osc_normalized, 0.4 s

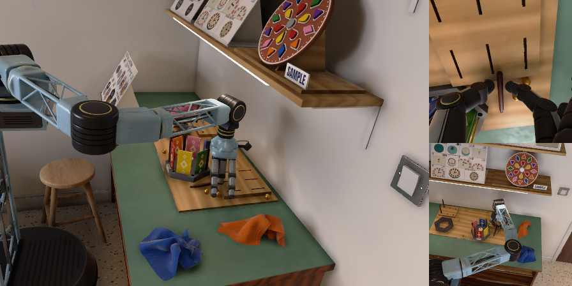R 758 -250 53, -3 0 -100, -17 -98 1, 18, tips 0 -23 176, 30 122 159, 0 19 177, -30 121 160. Base. Camera 356 -1284 748, 30 84 -45, 95 -28 12

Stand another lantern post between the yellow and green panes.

[-0.106, 0.008, -0.044, -0.032, -0.072, 0.124, 0.74, 0.000, 0.005, 0.004, 0.000, 0.004, -0.002, 0.000, -0.001, 0.000, 0.000, 0.005, -0.006, 0.000, 0.000, 0.000]
